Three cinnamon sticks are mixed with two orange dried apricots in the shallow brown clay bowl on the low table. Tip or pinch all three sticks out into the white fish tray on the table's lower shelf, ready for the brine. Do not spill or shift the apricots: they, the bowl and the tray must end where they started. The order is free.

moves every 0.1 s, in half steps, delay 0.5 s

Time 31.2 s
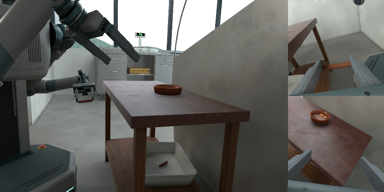C511 R485504422560557556573491432128e395531363 L423567540530530410405510472073e323553573

L600596495506476506500
L607590496506478506500
L610584498506478506500e578552470
L614580503508480507500e584550475
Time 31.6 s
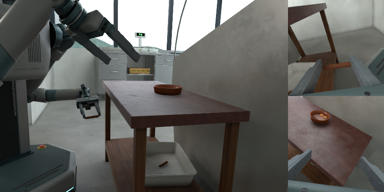C511 R485504422560557556573491432128e395531363 L436588538542531415409509458073e329561564

L616574504508480507500e589546478
L620570506507482508500e594542485
L620566506507484508500e597538489
L623564508507484508500e602536492
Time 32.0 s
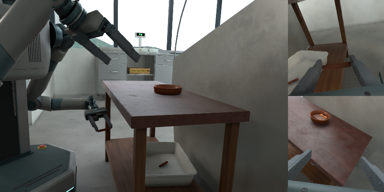C511 R485504422560557556573491432128e395531363 L454604537552535422415507447073e341571559

L623560508509484509500e604530493
L623558508509484509500e607526492
L622556510508486511500e611520492
L624556510508486511500
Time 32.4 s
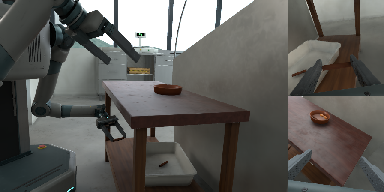C511 R485504422560557556573491432128e395531363 L473616537557539428421505440073e353577556

L624554510508486511500
L621554509507488508500
L612550508507488508500e611500492
L603548508507490508500e608494490
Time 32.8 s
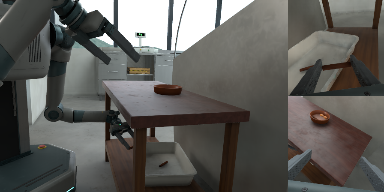C511 R485504422560557556573491432128e395531363 L497628539561546436426503432073e377583555

L592542507507490508500e601490491
L583540506505492507500e593486496
L572536505505494507500e583486497
L563534502504494505500e576484498
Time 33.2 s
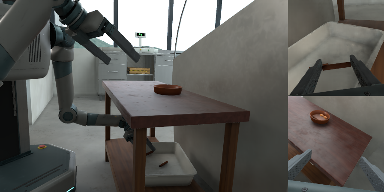C511 R485504423560557556573491432128e395531363 L519638540563551442431502427073e398584555

L550530500504496505500e564484496
L539528499503496504500
L528524499
L517520498
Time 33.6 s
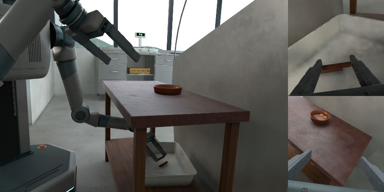C511 R485504423560557556573491432128e395531363 L533645541563555446434501424073e411583554

L510510499
L503504499
L500500500
hold
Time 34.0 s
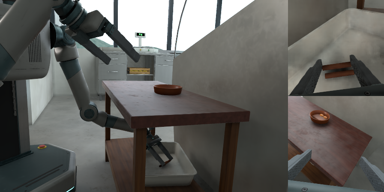C511 R485504423560557556573491432128e395531363 L542652541563558448436500423073e425580553

hold
L500498500500500500511
hold
hold
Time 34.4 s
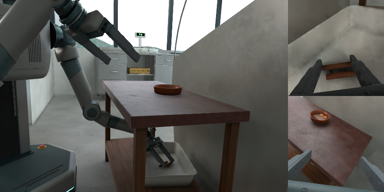C511 R485504423560557556573491432128e395531363 L544653541563558448436500423073e427579553

hold
L498496499
hold
L493486501
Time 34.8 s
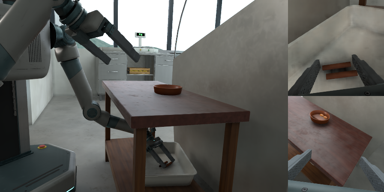C511 R485504423560557556573491432128e395531363 L544654541563558448437500423084e428579553

L484472505
L466456504499500497500
L449446502
L430442499497502496500e408522493
